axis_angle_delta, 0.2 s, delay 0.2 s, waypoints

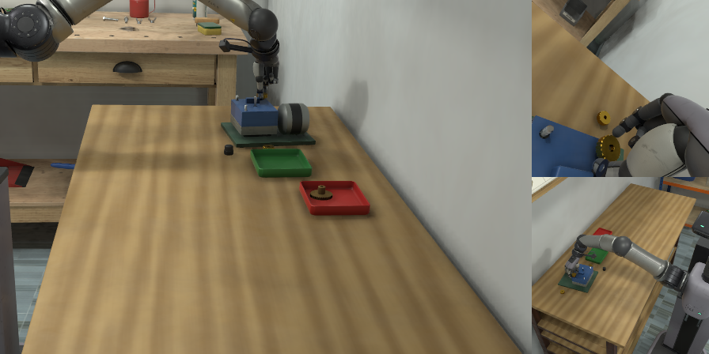R 210 -656 91, 0 0 -100, 98 -22 0, 17, tips 12 18 104, 12 61 106, 5 36 62, -8 34 55. Base. Camera -1633 -618 549, 94 -3 -34, -1 -100 4

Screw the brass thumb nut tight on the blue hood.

position: -0.1 0.1 0.0; rotation: 0.00 0.00 1.00 43.1; thumb: 0.0 0.1 0.0; index: 0.0 0.0 0.0; middle: 0.0 0.0 0.0; ring: 0.0 0.0 0.0
